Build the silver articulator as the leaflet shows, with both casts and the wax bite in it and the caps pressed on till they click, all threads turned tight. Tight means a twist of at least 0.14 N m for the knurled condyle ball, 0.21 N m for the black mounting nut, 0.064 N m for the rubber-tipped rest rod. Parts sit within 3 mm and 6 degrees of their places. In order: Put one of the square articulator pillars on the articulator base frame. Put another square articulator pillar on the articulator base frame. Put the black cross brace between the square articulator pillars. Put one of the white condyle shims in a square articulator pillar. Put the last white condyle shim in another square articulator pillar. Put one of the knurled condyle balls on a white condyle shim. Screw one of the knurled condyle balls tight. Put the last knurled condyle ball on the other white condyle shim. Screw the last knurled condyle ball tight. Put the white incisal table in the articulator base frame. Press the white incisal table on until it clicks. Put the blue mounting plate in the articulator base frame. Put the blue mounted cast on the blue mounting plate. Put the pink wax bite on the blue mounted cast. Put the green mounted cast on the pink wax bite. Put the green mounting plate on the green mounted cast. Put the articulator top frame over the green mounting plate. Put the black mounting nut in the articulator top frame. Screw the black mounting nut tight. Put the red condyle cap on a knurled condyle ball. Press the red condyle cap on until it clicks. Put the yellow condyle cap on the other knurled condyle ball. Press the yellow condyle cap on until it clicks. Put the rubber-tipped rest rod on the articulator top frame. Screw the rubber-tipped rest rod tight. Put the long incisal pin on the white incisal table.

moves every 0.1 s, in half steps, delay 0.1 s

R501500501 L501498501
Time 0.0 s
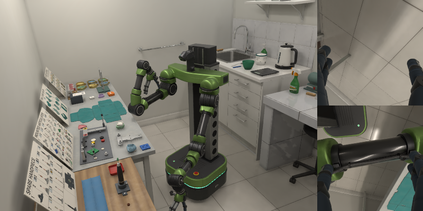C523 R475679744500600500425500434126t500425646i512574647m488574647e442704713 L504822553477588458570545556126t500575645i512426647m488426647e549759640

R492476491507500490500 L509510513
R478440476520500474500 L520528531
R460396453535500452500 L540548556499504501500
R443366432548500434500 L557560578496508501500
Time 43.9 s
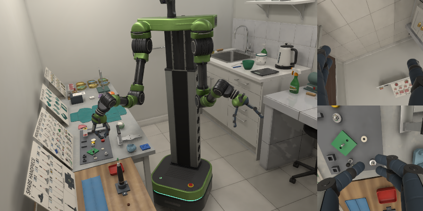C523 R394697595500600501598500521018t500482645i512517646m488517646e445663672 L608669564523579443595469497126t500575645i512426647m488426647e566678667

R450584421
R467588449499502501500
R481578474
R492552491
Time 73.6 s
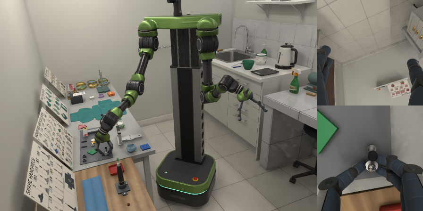C523 R400721588501600500598499520014t500485647i512516647m488516647e449646670 L621669581524579443595469497126t500575645i512426647m488426647e578678684

Rt500505498i500497499m500498499
Rt500508496i500494497m500495497
Rt500511495i500492497m500493497
Ri500492497
Rm500492498
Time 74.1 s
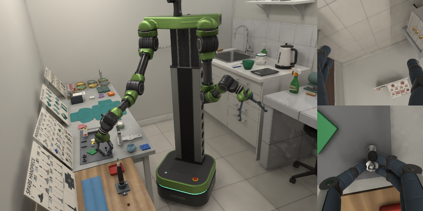C523 R400721588501600500598499520012t500486645i512516647m488516646e449646670 L621669581524579443595469497126t500575645i512426647m488426647e578678684

Ri500491497
hold
hold
R501472504
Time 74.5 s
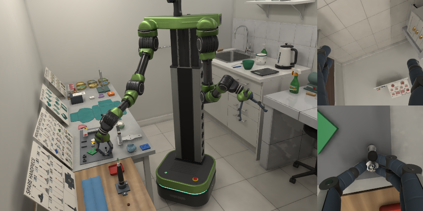C523 R400721588501600500598499520012t500486645i512516647m488515647e449646670 L621669581524579443595469497126t500575645i512426647m488426647e578678684

R501442504500502500500
R501406504497506500500
R501380504497510500500
R503360506496512501500
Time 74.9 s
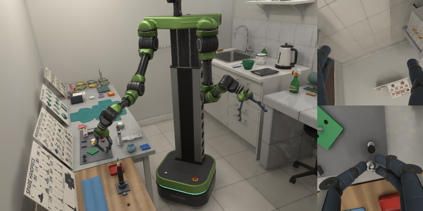C523 R400708589501600499599499517012t500487645i512515647m488516647e451648672 L621669581524579443595469497126t500575645i512426647m488426647e578678684

R504348507497516503500
R507340510496520501500
R507336513494526503500
R509336519491534502500
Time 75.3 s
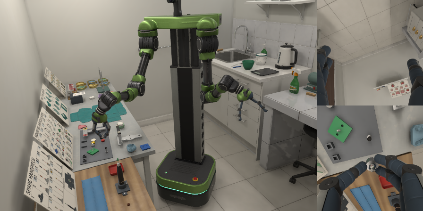C523 R401682590500600496600501506012t500487645i512515647m488516647e451647671 L621669581524579443595469497126t500575645i512426647m488426647e578678684

R513342523487544504500
R520366533473562506500
R525406545456576508500
R526486549450582508500
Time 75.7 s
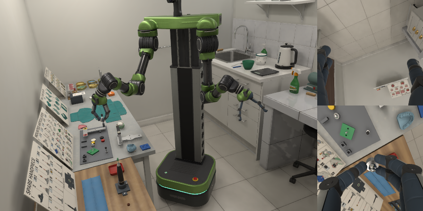C523 R403659594493598482596502474012t500487645i512515647m488516647e452647670 L621669581524579443595469497126t500575645i512426647m488426647e578678684

R522562545456576502500
R516616532473562495500
R509632519493544490500
R504620510509528486500
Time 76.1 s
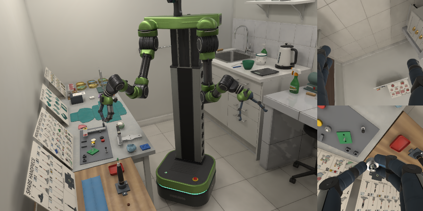C523 R406673600484593468579493440012t500487645i512515647m488516647e457657679 L621669581524579443595469497126t500575645i512426647m488426647e578678684

R501598504516516485500
R500560503513508491500
hold
Rt500508497m500491496
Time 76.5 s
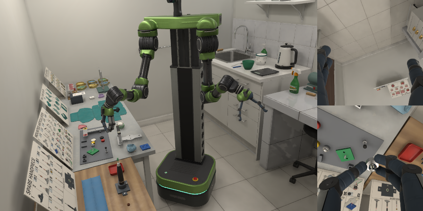C523 R406686600487596477574494433012t500487645i512515647m488516647e456656679 L621669581524579443595469497126t500575645i512426647m488426647e578678684

hold
hold
hold
R500496503 L500496503
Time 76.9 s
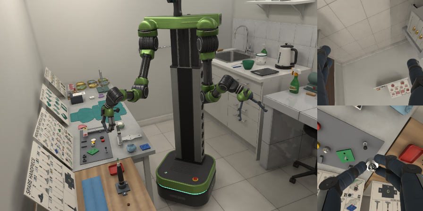C523 R407686600487596477574494433012t500486645i512515647m488515646e456656679 L621669581524579443595469497126t500575645i512426647m488426647e578678684

R500488503e499488499 L500488503e500490497
R500476503e499476499 L500476503e500478497
R500462503e499460499 L501464501e501462499
R500450503e497450497 L500452503e500452497
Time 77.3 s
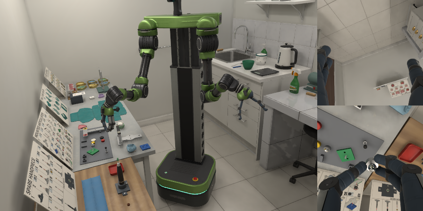C523 R406683600488596477574494433012t500486645i512515647m488515646e456653679 L621666581524579443595469497126t500575645i512426647m488426647e578675684

R500440503e499444496 L500440503e502448493
R501436501e497442494 L500434503e502446490
R501436501e497442494 L500434503e502446490
R501442501e497444497 L500444503e502446496
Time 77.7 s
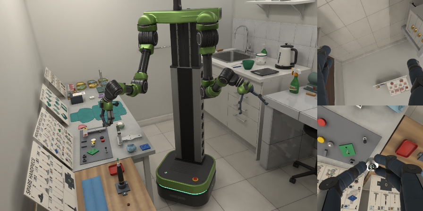C523 R407673600488596477574494433012t500486645i512515647m488515646e456644678 L621655581524579443595469497126t500575645i512426647m488426647e578666683

R500446503e499444499 L500446503e500448497
R500446503e499446499 L500448503e500448497
R500448503e499446499 L500448503e500448497
R500446503e497446497 L501446501e500448497
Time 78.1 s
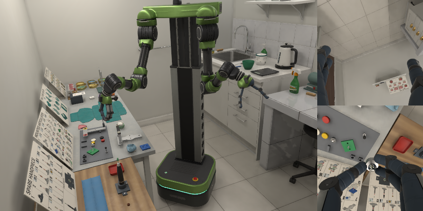C523 R407664600488596477574494433012t500486645i512515647m488515646e456635678 L621646581524579443595469497126t500575645i512426647m488426647e578657683

R500448503e499446499 L501448501e500448500
R500446503e499444499 L501446501e500446497
R500446503e499444499 L500446503e500446500
R500444503e497444497 L500444503e500446497
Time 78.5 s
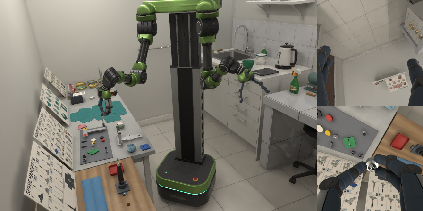C523 R407655600488596477574494433012t500486645i512515647m488515646e456626678 L621637581524579443595469497126t500575645i512426647m488426647e578648683

R500446503e497444497 L500446503e500446497
R500444503e497444497 L500446503e500446497
R500446503e499444499 L500446503e500446500
R500446503e499444499 L500446503e500446500
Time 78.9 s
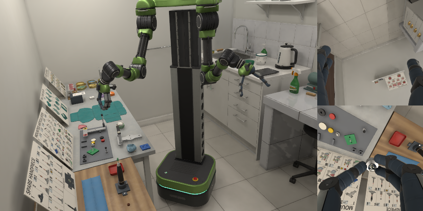C523 R406646600488596477574494433012t500486645i512515647m488515646e456617678 L621628581524579443595469497126t500575645i512426647m488426647e578639683

R500446503e499444499 L500446503e500446500
R500452503e499446499 L500452503e500446503
R500462503e500450500 L500462503e500452506
R501474504e500466500 L500474503e498466504
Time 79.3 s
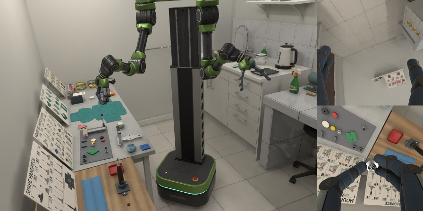C523 R406638600488596477574494433012t500486645i512515647m488515646e456608679 L621620581524579443595469497126t500575645i512426647m488426647e578630684

hold
hold
hold
hold
R504498507481508506500
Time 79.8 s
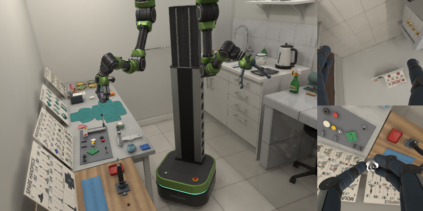C523 R407636600488596477574494433012t500486645i512515647m488515646e456606679 L621619581524579443595469497126t500575645i512426647m488426647e578628684

R509500516464516514500
R517504530447532516500
R522504542437550511500
R529510552431568496500
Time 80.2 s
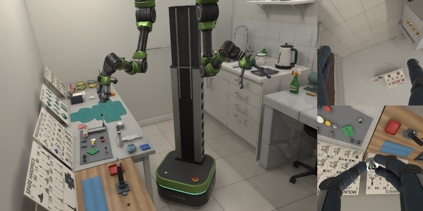C523 R408637602477589459567484427012t500486645i512515647m488515646e461615691 L621619581524579443595469497126t500575645i512426647m488426647e578628684

R530520557430582480500
R530536557434588463500
R529552555440590452500
R526576552452588438500
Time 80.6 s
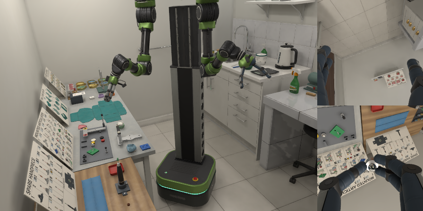C523 R413640611463572441525447419012t500486645i512515647m488515646e466623706 L621619581524579443595469497126t500575645i512426647m488426647e578628684

R523596549464586428500
R519616542484578423500
R515632535502568425500
R510640523519556431500
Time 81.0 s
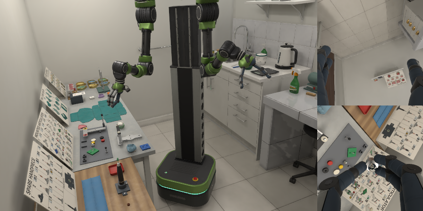C523 R417658618464576446463435434012t500486645i512515647m488515646e466624712 L621619581524579443595469497126t500575645i512426647m488426647e578628684

R507640513531546439500
R504620507542534448500
R501596501550524457500
R500570500551516464500
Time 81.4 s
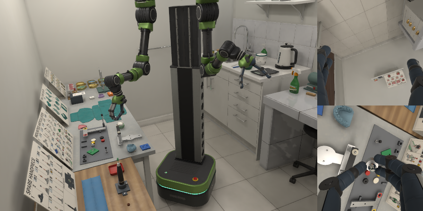C523 R418681621482594469428466439012t500486645i512515647m488515646e457619700 L621619581524579443595469497126t500575645i512426647m488426647e578628684

R500552500547510471500
R500534503538506476500i500491496m500493497
R501518504525502486500
hold
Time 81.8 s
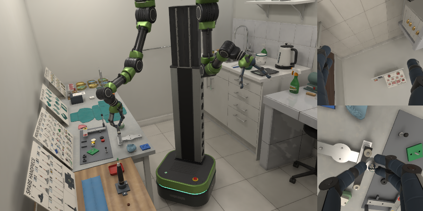C523 R418690620497600496421495439012t500486645i512515646m488515646e447606682 L621619581524579443595469497126t500575645i512426647m488426647e578628684

hold
hold
hold
hold
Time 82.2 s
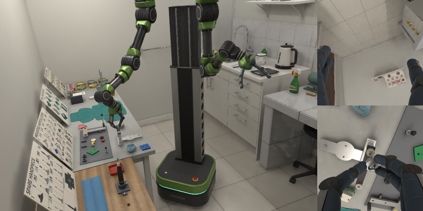C523 R419691621499600499421499439012t500486645i512515646m488515646e446604681 L621619581524579443595469497126t500575645i512426647m488426647e578628684

R503500500
R504504499
R506508497497500500500
R507508496
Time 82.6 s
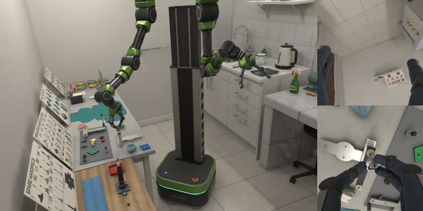C523 R419692620499600499421498439012t500486645i512515646m488515646e446604680 L621619581524579443595469497126t500575645i512426647m488426647e578628684

R507508496
R507508496497502503500
R507508496
R507508499
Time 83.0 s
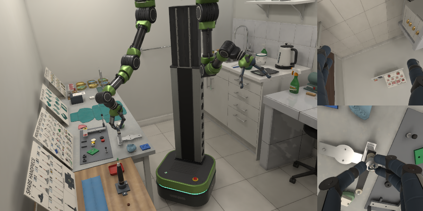C523 R420694619498600497420497440012t500486645i512515646m488515646e446603680 L621619581524579443595469497126t500575645i512426647m488426647e578628684

R503508500
R501508501
R500508503
R501510504
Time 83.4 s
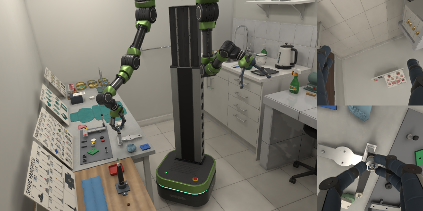C523 R420695619498600497420497440012t500486645i512515646m488515646e446602679 L621619581524579443595469497126t500575645i512426647m488426647e578628684

R501510504
hold
R501502501
hold
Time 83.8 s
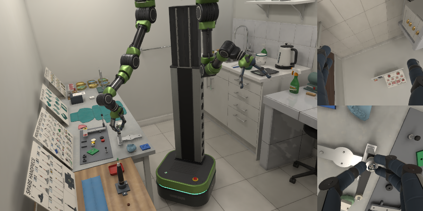C523 R420697619498600497420497440012t500486645i512515646m488515646e445601678 L621619581524579443595469497126t500575645i512426647m488426647e578628684

hold
hold
R501500504499508499500
R503500503499546499500t500511496i500490496m500491497
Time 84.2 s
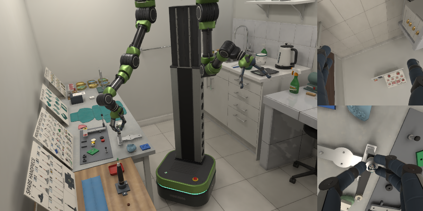C523 R420697619498600497420496440012t500486645i512515646m488515646e445601677 L621619581524579443595469497126t500575645i512426647m488426647e578628684

R503500503500592500500i500489496m500490497
R503502503500628500500
R503502503499642499500
R503500500499648499500
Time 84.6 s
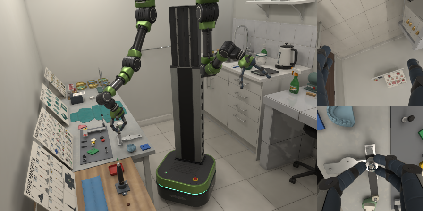C523 R420697618495600499400495498012t500486645i512514646m488515646e448610688 L621619581524579443595469497126t500575645i512426647m488426647e578628684

R503500500499648499500
R501500499497648497500
R501502499497648497500
R501502499496648498500
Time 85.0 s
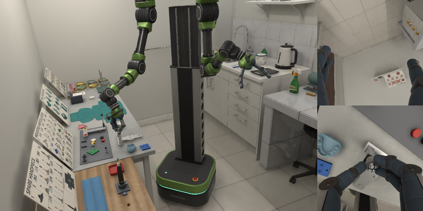C523 R420697618496600503433495574012t500486645i512514646m488515646e455619700 L621619581524579443595469497126t500575645i512426647m488426647e578628684

R500500500497648500500
R499500499497640500500
R499500499496624501500
R500500497496586501500
